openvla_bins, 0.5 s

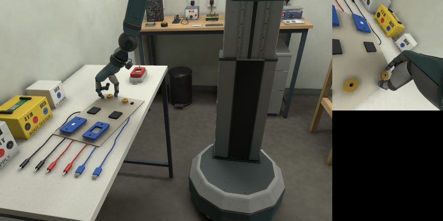R -240 -65 1004, 7 84 53, -99 14 -9, 24, tips 15 20 125, 15 74 126, 6 43 75. Base. Camera 1334, -7 -84 -53

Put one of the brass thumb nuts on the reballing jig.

128 128 128 128 128 128 0 128 135 128 128 120 128 128 128 128 128 128 128
